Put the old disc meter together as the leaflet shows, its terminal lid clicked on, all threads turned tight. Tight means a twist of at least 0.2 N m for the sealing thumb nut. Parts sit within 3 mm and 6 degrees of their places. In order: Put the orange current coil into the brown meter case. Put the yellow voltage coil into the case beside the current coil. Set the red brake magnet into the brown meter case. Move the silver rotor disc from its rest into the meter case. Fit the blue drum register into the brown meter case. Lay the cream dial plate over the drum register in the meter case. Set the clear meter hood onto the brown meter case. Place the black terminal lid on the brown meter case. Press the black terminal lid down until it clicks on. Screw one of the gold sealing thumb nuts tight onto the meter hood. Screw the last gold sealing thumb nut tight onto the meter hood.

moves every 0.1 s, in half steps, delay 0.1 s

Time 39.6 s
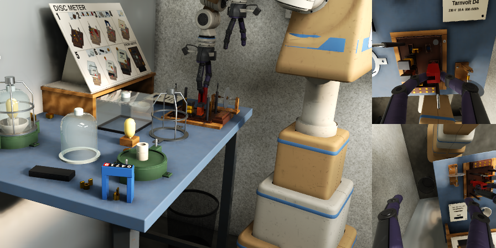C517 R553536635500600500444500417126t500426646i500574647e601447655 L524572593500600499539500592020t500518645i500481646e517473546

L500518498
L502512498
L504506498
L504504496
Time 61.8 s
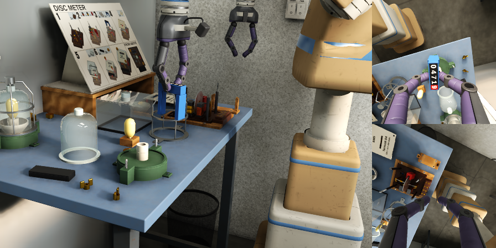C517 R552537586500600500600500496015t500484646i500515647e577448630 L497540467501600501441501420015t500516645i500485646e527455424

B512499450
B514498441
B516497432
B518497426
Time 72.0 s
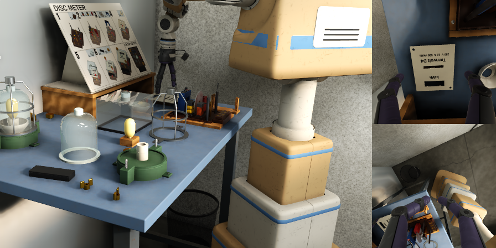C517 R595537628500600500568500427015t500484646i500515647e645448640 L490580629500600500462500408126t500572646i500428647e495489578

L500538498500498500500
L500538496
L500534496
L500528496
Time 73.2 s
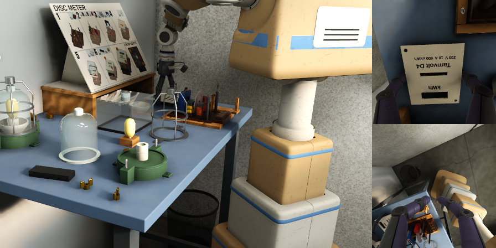C517 R595537628500600500568500427015t500484646i500515647e645448640 L490591629500600500462500407105t500561646i500439647e500497580

Lt500503501i500504501
Lt500501502i500509502
hold
Lt500493501i500508501
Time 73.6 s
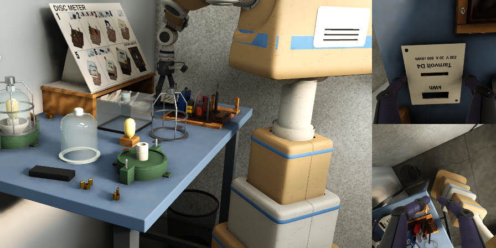C517 R595537628500600500568500427015t500484646i500515647e645448640 L490591629500600499462500407105t500564647i500442648e500497580

hold
Li500506500
L502494494i500507500
L502476494
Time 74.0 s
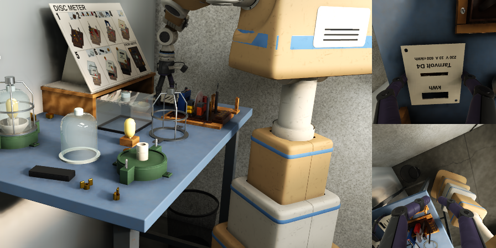C517 R595537628500600500568500427015t500484646i500515647e645448640 L490591629500600499462500407104t500562647i500442647e500497580

L502454492i500508501
L507424484e457436488
L516402469e443418477
L533396442e430416460
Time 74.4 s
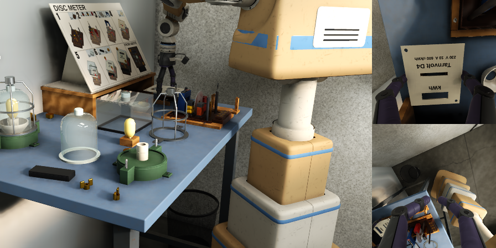C517 R595537628500600500569500427015t500484646i500515647e645448640 L491577627500600500462500407104t500562647i500442647e491485576

L548404421e435426451
L561430401e447436451
L568452388498500500500e462446456
L576464380e472456463
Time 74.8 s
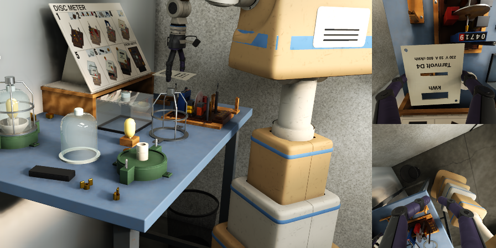C517 R595537628500600500569500427015t500484646i500515647e645448640 L502562609499600501462501407104t500562647i500442647e478471566

L574470384e489458475
L569476392496500498500e499462484
L561488403e508476496
L541510436
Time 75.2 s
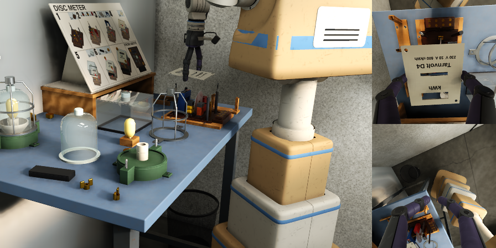C517 R595537628500600500568500427015t500484646i500515647e645448640 L516558588499600501462500408104t500562647i500442647e477463562

L520526469
L505522490
L502508496
hold
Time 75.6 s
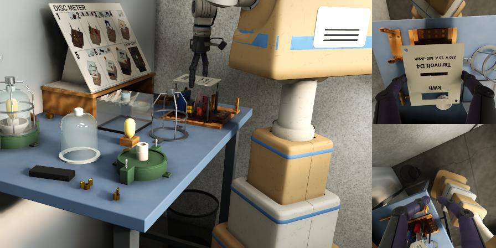C517 R595537628500600500568500427015t500484646i500515647e645448640 L518562584500600500462499408104t500562647i500442647e477466563

hold
hold
hold
L500498500
hold
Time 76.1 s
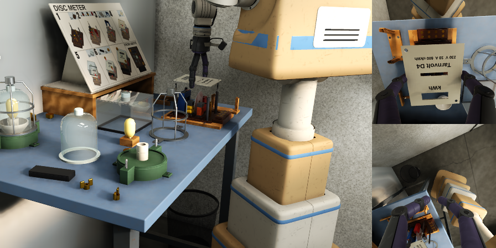C517 R595537628500600500569500427015t500484646i500515647e645448640 L519562584500600499462499408104t500562647i500442647e477466563

L502498500
hold
hold
hold
L500504498498500498500
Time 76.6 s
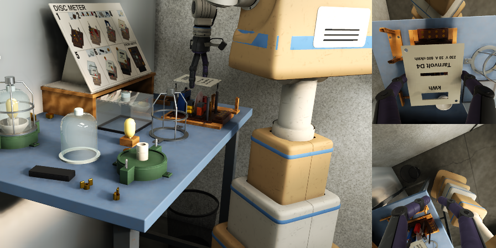C517 R595537628500600500568500427015t500484646i500515647e645448640 L519562584500600499462499408104t500562647i500442647e478466563

L498510498496500496500
L498510496
L500504498498500500500
L502500498
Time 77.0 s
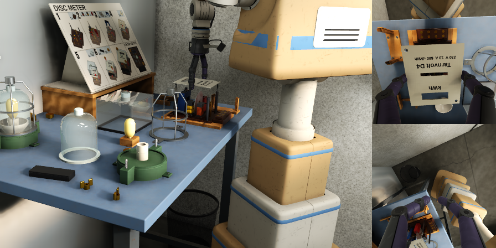C517 R595537628500600500569500427015t500484646i500515647e645448640 L518564584501600497462498407104t500562647i500442647e477468563

L502500500
hold
L500500498
L500500496t500496500i500509501
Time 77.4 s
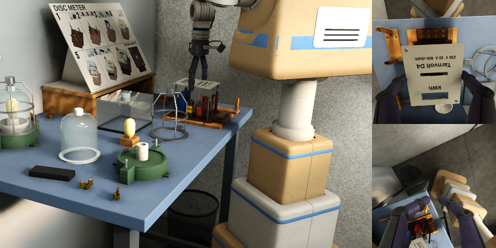C517 R595537628500600500569500427015t500484646i500515647e645448640 L518565584501600497462497408104t500562647i500442647e477469564

L502500494
L504500496
L504500498
L502500500
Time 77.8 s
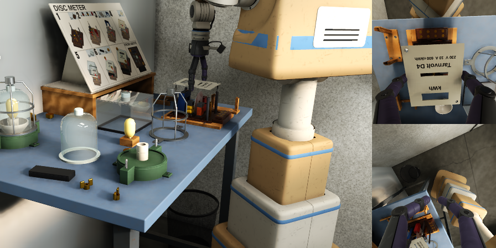C517 R595537628500600500568500427015t500484646i500515647e645448640 L518565584501600497462497408104t500563646i500442647e477469564

L500500500
L500500498
hold
hold
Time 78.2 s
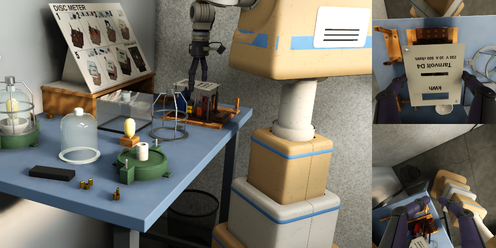C517 R595537628500600500569500427015t500484646i500515647e645448640 L518566584501600497462497408104t500563646i500442647e477470564

hold
L502514498
L502530498502498498500
L500534498
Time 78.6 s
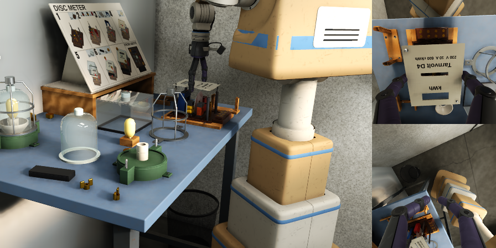C517 R595537628500600500569500427015t500484646i500515647e645448640 L518567584501600497462497408104t500563646i500442647e477470564

L500524498
L500512498
hold
hold
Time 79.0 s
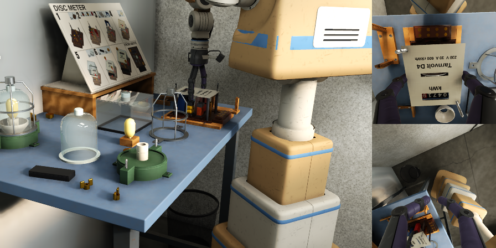C517 R595537628500600500568500427015t500484646i500515647e645448640 L518573584502600497463498407103t500563646i500443647e477475565

hold
Lt500496501i500506501
Lt500499500i500502500
Lt500501500i500499500
Lt500503500i500497500
Lt500505500i500495500
Lt500507500i500490500
L502498498t500503500i500492500
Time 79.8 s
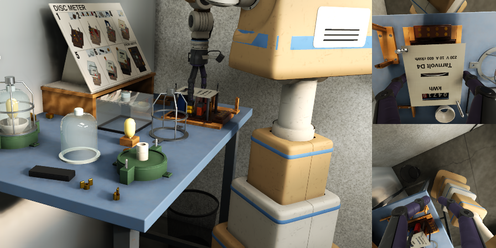C517 R595537628500600500568500427015t500484646i500515647e645448640 L518573584502600497463498407111t500567646i500439647e477475565

Li500496500
Lt500498500
hold
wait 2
L500480498
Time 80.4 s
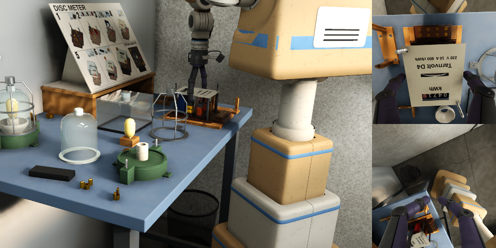C517 R595537628500600500568500427015t500484646i500515647e645448640 L518573584502600497463498407120t500569646i500432647e477475565

L498460496t500494500i500506500
L483440489500494500500t500488500i500512500
L465430478500484502500t500489500i500512500
L432440459500472502500t500492500i500512500e450456422
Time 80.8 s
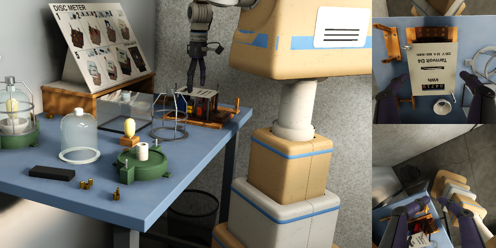C517 R595537628500600500569500427015t500484646i500515647e645448640 L515562582502600498467499405099t500558646i500442647e473468559

L407460445500462502500t500495500i500512500e437474397
L393470435500456500500t500496500i500512500e434490377
L391470436500454502500t500494500i500512500
L391470438500456502500t500493500i500512500
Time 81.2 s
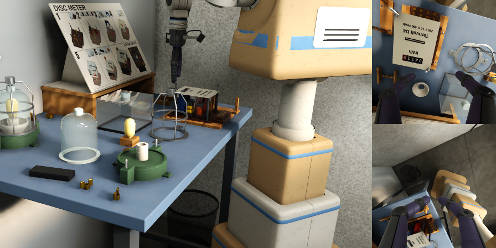C517 R595537628500600500569500427015t500484646i500515647e645448640 L497556572502600499492499400081t500553646i500455647e463464542

L393470437500456502500t500491500i500512500e474504375
L393470437500454502500t500492500i500512500e488502384
L395472439498456504500t500492500i500505500e493514400
L407492447498462504500t500489500i500505500e494532424
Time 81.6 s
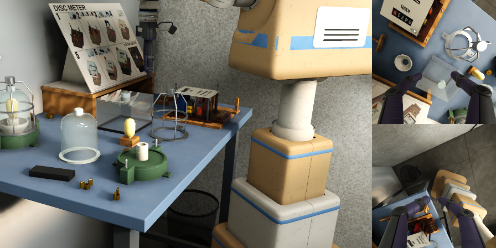C517 R595537628500600500568500427015t500484646i500515647e645448640 L475550560502600501523500403057t500542646i500469647e456465515

L428514458498470504500t500488500e498530454
L459528476498482504500t500499499i500505499e497522480
L484530491t500495499i500512497
L500520498i500504499
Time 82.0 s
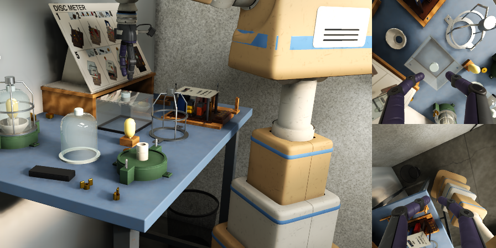C517 R595537628500600500568500427015t500484646i500515647e645448640 L462554553501600500540500409044t500533646i500473646e456472502

Lt500490499i500509498
Lt500499501i500494502
L502498498t500501501
L502500498
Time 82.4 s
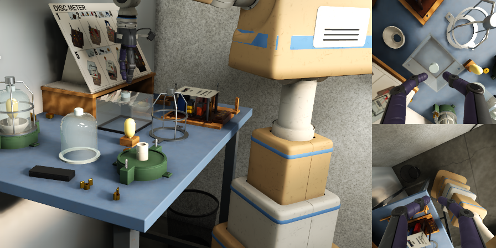C517 R595537628500600500568500427015t500484646i500515647e645448640 L462556553500600500540500408033t500527646i500477646e455473503

L502512498
L502524498500502500500
L502534498
L502538498500502502500
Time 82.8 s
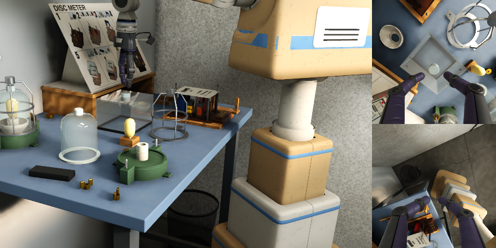C517 R595537628500600500569500427015t500484646i500515647e645448640 L462560552500600500540499408039t500528646i500473647e455474503

L502534500
L502526500
L502514498
L502504498
